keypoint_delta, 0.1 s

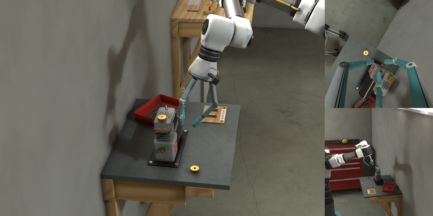R 41 849 1389, -32 94 -15, -94 -29 18, 37, tips 0 -25 199, 22 12 199, -22 13 199. Base. Camera 1832, -2 50 87, 100 4 0

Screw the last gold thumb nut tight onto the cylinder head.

R511537492498503532515502468t500501500i500500500m500500500 B500500500
